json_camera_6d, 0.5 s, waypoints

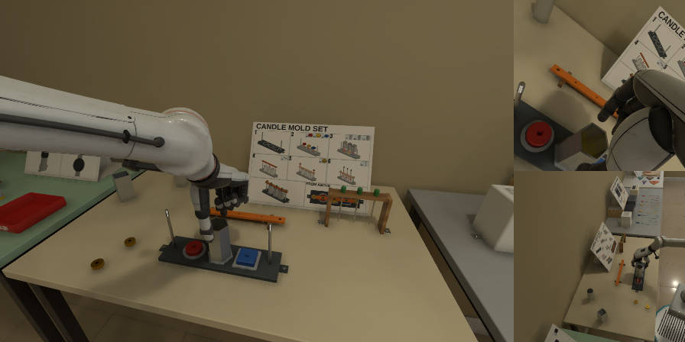R -99 124 588, 2 89 45, 22 -44 87, 49, tips 21 18 177, 21 115 178, 9 62 104, -14 58 91, -31 56 82. Base. Camera 495, -2 -90 -44
{"arm": {"position": [-0.099, 0.124, 0.588], "rotation": [-0.976, -0.079, 0.202, 0.216, -0.443, 0.870], "gripper": 0.049, "thumb": [0.021, 0.018, 0.177], "index": [0.021, 0.115, 0.178], "middle": [0.009, 0.062, 0.104], "ring": [-0.014, 0.058, 0.091], "little": [-0.031, 0.056, 0.082]}, "base": [0.000, 0.000, 0.000]}

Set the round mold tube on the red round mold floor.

{"arm": {"position": [-0.137, 0.055, 0.629], "rotation": [-0.976, -0.080, 0.202, 0.217, -0.434, 0.874], "gripper": 0.067, "thumb": [0.021, 0.006, 0.177], "index": [0.021, 0.127, 0.178], "middle": [0.009, 0.062, 0.105], "ring": [-0.014, 0.057, 0.094], "little": [-0.030, 0.056, 0.084]}, "base": [0.000, 0.000, 0.000]}
